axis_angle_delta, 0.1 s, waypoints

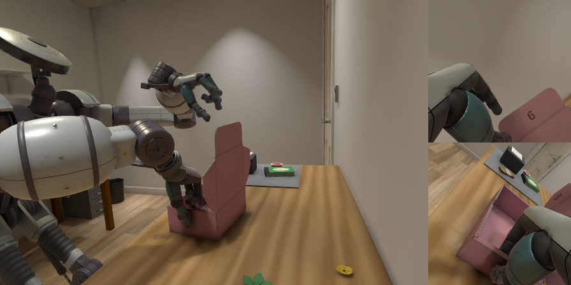R 748 -127 51, 12 -1 -99, 17 99 1, 0, tips 22 44 153, 25 69 153, 9 56 79. L 769 31 322, 54 -18 -82, -78 27 -57, 19, tips 21 -31 153, 22 -86 154, 8 -54 93. Base. Camera 1033 -727 351, -32 93 -16, 95 32 -6

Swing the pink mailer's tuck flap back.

right position: 0.0 0.0 0.0; rotation: 0.99 0.08 0.14 0.4; thumb: 0.1 1.3 -0.4; index: 0.2 -1.1 -0.4; middle: 0.0 -0.1 0.0
left position: 1.0 -1.0 1.0; rotation: 0.02 -0.04 1.00 5.6; gripper: 1.8; thumb: 0.0 -0.1 -0.1; index: 0.0 0.0 0.0; middle: 0.0 0.0 0.0
base: 0.0 0.0 -0.1
